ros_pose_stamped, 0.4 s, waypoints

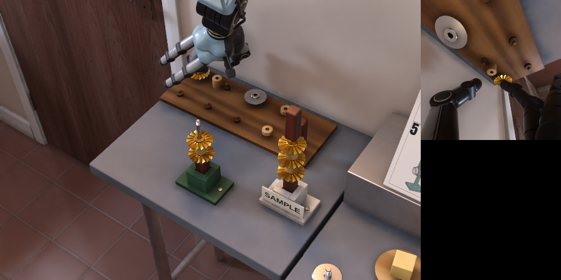R 783 -52 941, 24 34 -91, -82 57 0, 39, tips 0 -32 176, 30 125 157, 0 30 178, -30 125 157. Camera -74 -903 1952, 48 50 -73, 68 -73 -6
pose: {position: {x: 0.7832, y: -0.0518, z: 0.9411}, orientation: {x: -0.453, y: 0.866, z: 0.096, w: 0.188}}
gripper: {position: 0.0385}
thumb: {thumb_x: 0.0000, thumb_y: -0.0317, thumb_z: 0.1756}
index: {index_x: 0.0303, index_y: 0.1250, index_z: 0.1567}
middle: {middle_x: 0.0000, middle_y: 0.0301, middle_z: 0.1780}
ring: {ring_x: -0.0303, ring_y: 0.1245, ring_z: 0.1570}

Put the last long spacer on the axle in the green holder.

pose: {position: {x: 0.7811, y: -0.0538, z: 0.9022}, orientation: {x: -0.452, y: 0.867, z: 0.097, w: 0.184}}
gripper: {position: 0.0321}
thumb: {thumb_x: 0.0000, thumb_y: -0.0277, thumb_z: 0.1756}
index: {index_x: 0.0303, index_y: 0.1243, index_z: 0.1566}
middle: {middle_x: 0.0000, middle_y: 0.0251, middle_z: 0.1780}
ring: {ring_x: -0.0303, ring_y: 0.1247, ring_z: 0.1568}
